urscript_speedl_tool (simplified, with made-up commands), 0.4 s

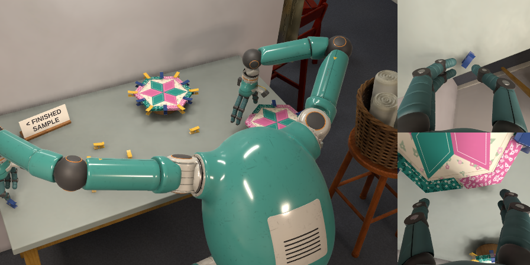R 243 1313 1598, 1 100 0, -57 1 -82, 126, tips 0 -75 146, 12 74 147, -12 74 146. L -541 1323 1164, 2 100 1, -1 1 -100, 28, tips 0 23 146, 12 -22 147, -12 -22 146. Base. Camera 2182, 3 67 74, 100 -5 0

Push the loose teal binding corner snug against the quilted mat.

right: speedl(in_tool([0.000, 0.000, 0.000, 0.00, 0.00, 0.00]), a=5)
right: rq_move(0)
right: set_thumb([0.000, 0.000, 0.000])
right: set_index([0.000, 0.000, 0.000])
right: set_middle([0.000, 0.000, 0.000])
left: speedl(in_tool([-0.024, 0.010, 0.015, -0.01, -0.02, 0.00]), a=5)
left: rq_move(199)
left: set_thumb([0.000, 0.000, 0.000])
left: set_index([0.000, 0.000, 0.000])
left: set_middle([0.000, 0.000, 0.000])
set_base([0.000, 0.000, 0.000])
